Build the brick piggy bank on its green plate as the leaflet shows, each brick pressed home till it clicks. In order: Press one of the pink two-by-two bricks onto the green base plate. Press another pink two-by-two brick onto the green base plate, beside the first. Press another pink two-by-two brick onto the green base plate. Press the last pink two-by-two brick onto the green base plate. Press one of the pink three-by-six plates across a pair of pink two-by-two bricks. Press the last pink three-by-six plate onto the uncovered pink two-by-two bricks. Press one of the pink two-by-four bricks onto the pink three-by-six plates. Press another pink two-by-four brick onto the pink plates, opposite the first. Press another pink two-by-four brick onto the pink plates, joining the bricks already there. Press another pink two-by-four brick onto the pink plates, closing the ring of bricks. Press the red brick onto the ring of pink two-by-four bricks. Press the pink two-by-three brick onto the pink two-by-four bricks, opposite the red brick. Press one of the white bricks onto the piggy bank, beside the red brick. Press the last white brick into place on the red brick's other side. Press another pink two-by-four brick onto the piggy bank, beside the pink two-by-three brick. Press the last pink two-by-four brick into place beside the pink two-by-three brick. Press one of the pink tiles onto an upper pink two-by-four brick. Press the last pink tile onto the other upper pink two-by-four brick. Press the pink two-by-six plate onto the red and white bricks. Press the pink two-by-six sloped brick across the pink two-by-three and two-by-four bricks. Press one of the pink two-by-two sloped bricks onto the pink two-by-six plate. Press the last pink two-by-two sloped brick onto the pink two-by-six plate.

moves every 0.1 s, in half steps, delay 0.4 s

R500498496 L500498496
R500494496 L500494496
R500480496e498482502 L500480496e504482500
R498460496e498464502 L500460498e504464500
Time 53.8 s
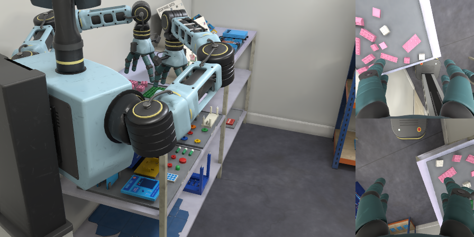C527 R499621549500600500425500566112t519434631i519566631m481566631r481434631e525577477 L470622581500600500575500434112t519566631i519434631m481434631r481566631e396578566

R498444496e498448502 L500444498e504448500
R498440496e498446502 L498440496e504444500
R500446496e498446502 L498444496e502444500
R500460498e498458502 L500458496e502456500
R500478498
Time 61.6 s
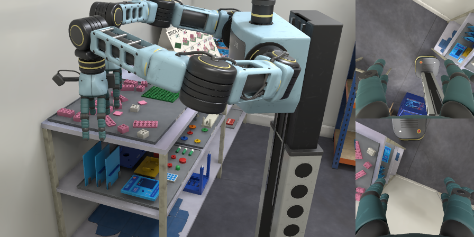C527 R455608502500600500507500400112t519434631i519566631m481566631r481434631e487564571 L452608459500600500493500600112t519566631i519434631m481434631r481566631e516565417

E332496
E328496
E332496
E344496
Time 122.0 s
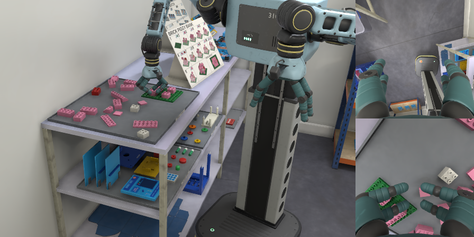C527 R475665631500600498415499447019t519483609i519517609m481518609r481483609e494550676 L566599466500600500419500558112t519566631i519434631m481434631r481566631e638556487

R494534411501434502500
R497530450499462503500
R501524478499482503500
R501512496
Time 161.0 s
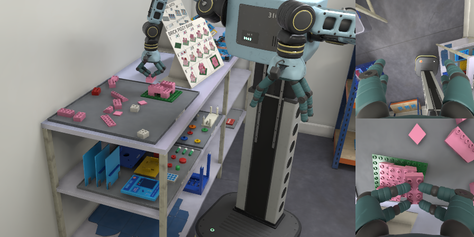C527 R474658669499600499404499527012t519486608i519514609m481515609r481485609e500532670 L566599466500600500419500558112t519566631i519434631m481434631r481566631e639556487

R503508501t500505498i500491494m500489492r500511492
Rt500504498i500493495m500490493r500509493
hold
hold
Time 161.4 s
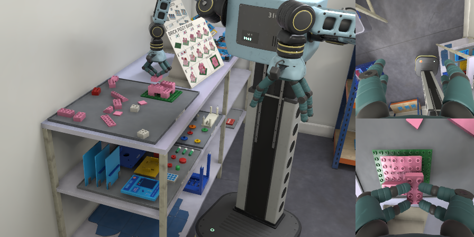C527 R479660673500600500408500539012t519486608i519514609m481515609r481485609e502532671 L566599466500600500419500558112t519566631i519434631m481434631r481566631e638556487

hold
R503500501
hold
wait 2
R503500503
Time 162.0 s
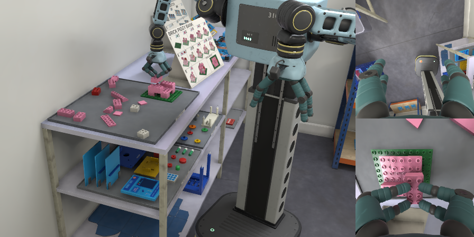C527 R479661673500600500408500539012t519486609i519514609m481515609r481485609e502533671 L566599466500600500419500558112t519566631i519434631m481434631r481566631e639556487

R503502508502502499500
R503504508
R502506506
R503516501
R503526501
R504526499
R503520497
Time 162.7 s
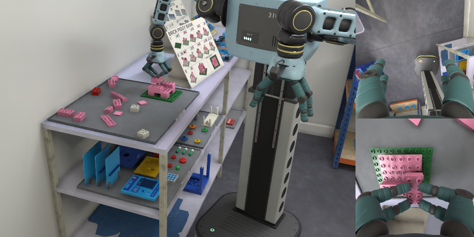C527 R479661674500600500408500539012t519486609i519514609m481515609r481485609e501533671 L566599466500600500419500558112t519566631i519434631m481434631r481566631e639556487

R503510497
R501506497
hold
R503504501
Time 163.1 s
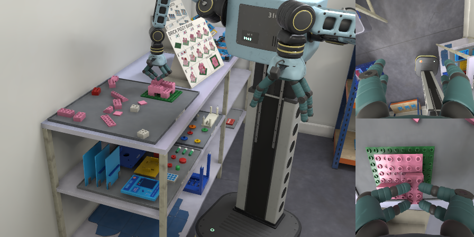C527 R479665674501600500408500539012t519486609i519514609m481515609r481485609e498536671 L566599466500600500419500558112t519566631i519434631m481434631r481566631e639556487

R503512501
R503520501503500501500
R503526501i500492495m500489491r500511491
R503532501502500499500t500506498m500488491r500512491
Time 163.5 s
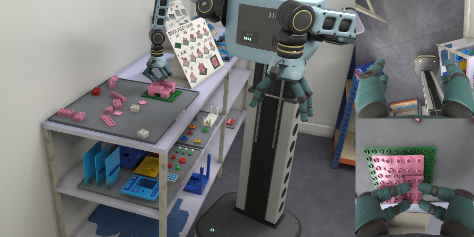C527 R479667673500600501408500539012t519486609i519514609m481515609r481485609e496537670 L566599466500600500419500558112t519566631i519434631m481434631r481566631e639556487

R500530500t500508495i500489493m500488492r500512492
Rr500512494
Rt500507496m500488494
hold
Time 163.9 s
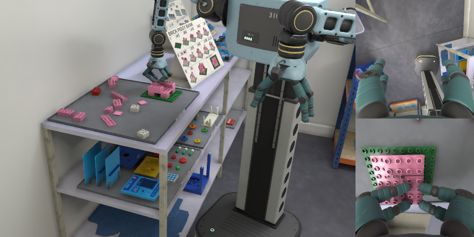C527 R479668674500600502408499539012t519485608i519514608m481515608r481484608e493538669 L567599466500600500419500558112t519566631i519434631m481434631r481566631e639556487

hold
R503512501t500504498i500494497m500494497r500506497
R503500501500500500500t500500501i500500501m500501500r500500499
R503494501t500499500i500501500r500499500
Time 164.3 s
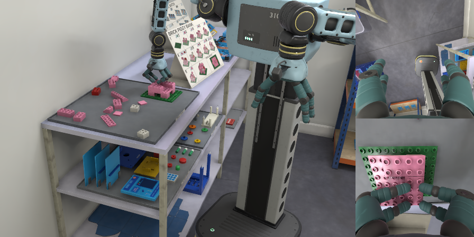C527 R479668673500600503408499539012t519486607i519514608m481516607r481485607e492539668 L567600465500600500419499558112t519566631i519434631m481434631r481566631e639556487

R503486501m500501500
R503474501r500499500
R501466497i500501500m500499500
R494464489500496500500t500498501i500502501m500500501r500500501
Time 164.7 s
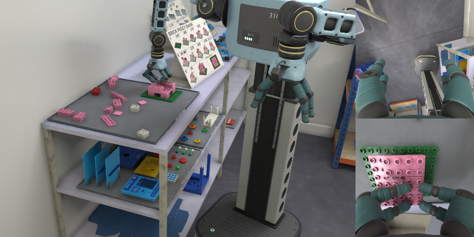C527 R479668673500600503408499539012t519486608i519514608m481516607r481485607e492539668 L566600466500600500419500558112t519566631i519434631m481434631r481566631e638556487

R479470478498490501500r500499502
R457478458498480501500t500498501i500502501m500501502
R434486434498470501500e477498478
R412492412498458501500m500501501r500499501e461510473
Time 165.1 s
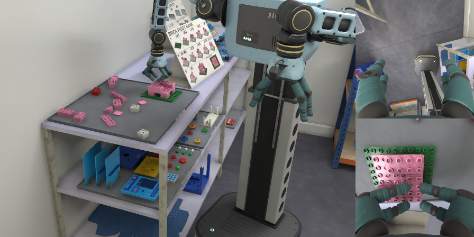C527 R479665673500600503408499539014t519485607i519515608m481516607r481484607e494535667 L566599466500600500419500558112t519566631i519434631m481434631r481566631e639556487

R398498396497452499500
R391500390497450499500
R389500389498448501500
R394504393496450501500
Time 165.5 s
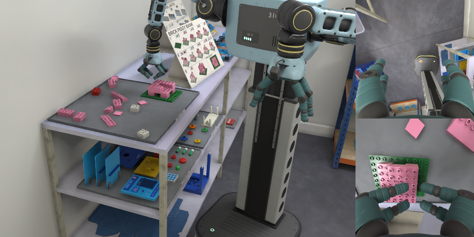C527 R473661667499600502405499530018t519483608i519517608m481517609r481483608e495532666 L566599466500600500419500558112t519566631i519434631m481434631r481566631e638556487

R401514399496454501500
R421534420498464501500
R443552440498474501500
R469554466499484503500
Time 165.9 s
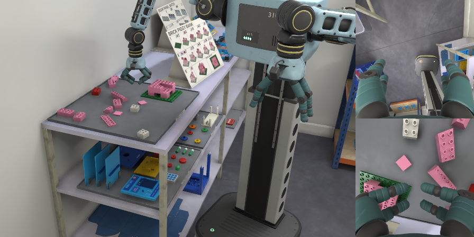C527 R454661649500600502400500501018t519483609i519517609m481517609r481482609e487538663 L566599466500600500419500558112t519566631i519434631m481434631r481566631e639556487

R486542484
R497522497
hold
hold
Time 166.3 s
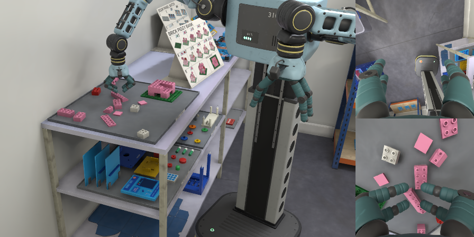C527 R439666634501600500403501478018t519483609i519517609m481517609r481482609e480552662 L566599466500600500419500558112t519566631i519434631m481434631r481566631e639556487

hold
R503500501
hold
hold
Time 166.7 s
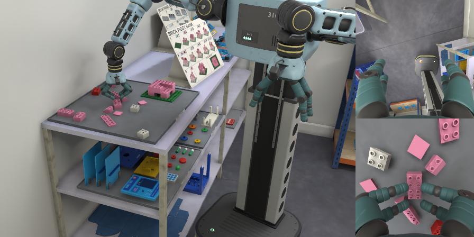C527 R437671632500600500403500474018t519483609i519517609m481517609r481482609e478558662 L566599466500600500419500558112t519566631i519434631m481434631r481566631e639556487

hold
R504510501
R504520501
R504528501
R503524501
R503516501
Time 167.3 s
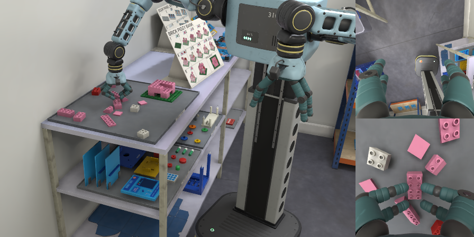C527 R437671632500600500403500474018t519483609i519517609m481517609r481482609e478558662 L566599466500600500419500558112t519566631i519434631m481434631r481566631e639556487

hold
hold
hold
R502498499t500504500i500496500r500505500
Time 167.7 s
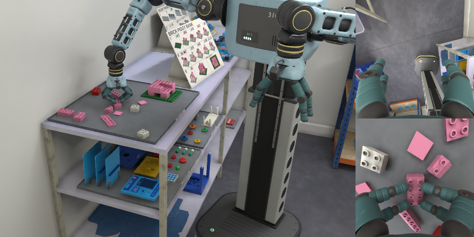C527 R437676632500600500403500474018t519483609i519517609m481517609r481482609e477562661 L566599466500600500419500558112t519566631i519434631m481434631r481566631e639556487

R500498500500502500500
Rt500504500i500495500r500502500
Rt500500501i500499500
R502500499t500503498i500495497m500495497r500503497
Rt500506495i500491493m500490494r500508494
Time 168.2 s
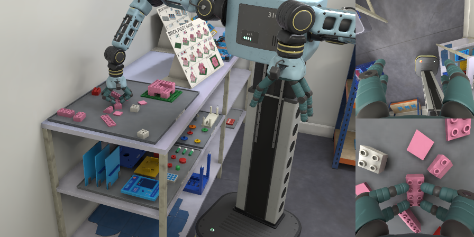C527 R437676632500600500403500474016t519485609i519516609m481517609r481484609e477562661 L566599466500600500419500558112t519566631i519434631m481434631r481566631e639556487

Rt500508494i500488491m500488492r500511492
R503496501m500489493
R503480501
R505458502500496500500t500507495i500490493m500491495r500509494
R515432507500482500500t500506496i500492494m500493496r500507496
R528416513500466500500i500491493m500492495r500508495
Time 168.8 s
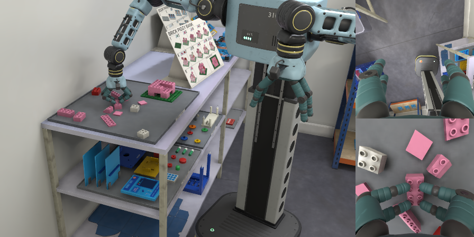C527 R437676632500600500403500475014t519485609i519515609m481516608r481486608e477562661 L566599466500600500419500558112t519566631i519434631m481434631r481566631e639556487

R548420523500438500500t500506495i500490492m500491494r500509494
R565436534499416498500t500506495i500489492m500490493r500510493
R580460542501394497500m500489493r500511493
R588480545501384497500t500506496
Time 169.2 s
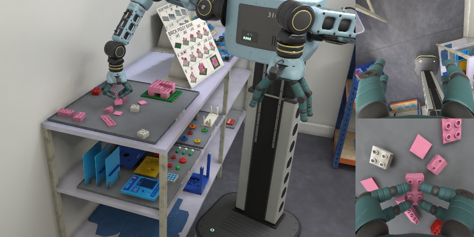C527 R439667632500600500406500467012t519487608i519515609m481516608r481486608e479553662 L566599466500600500419500558112t519566631i519434631m481434631r481566631e639556487

R593494548501378497500
R596500549499376498500
R596500549499376498500
R595498547499376498500
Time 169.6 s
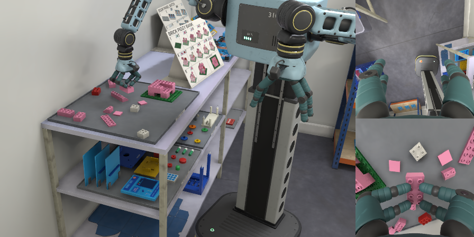C527 R449659638499600500431500428012t519487608i519515609m481516608r481486608e485543664 L566599466500600500419500558112t519566631i519434631m481434631r481566631e639556487

R595498547501376497500
R595498547502378499500
R593500546502380499500
R589500543499386498500
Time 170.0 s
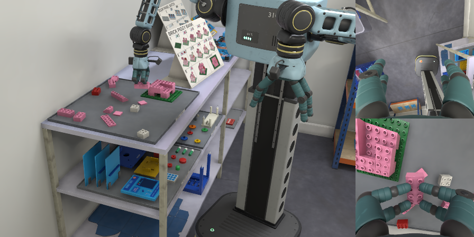C527 R465658646499600500497500400012t519487608i519515609m481516609r481486609e492536667 L566599466500600500419500558112t519566631i519434631m481434631r481566631e639556487

R577500537499402498500
R561502529501422497500
R538506518502450499500
R523508511502474499500
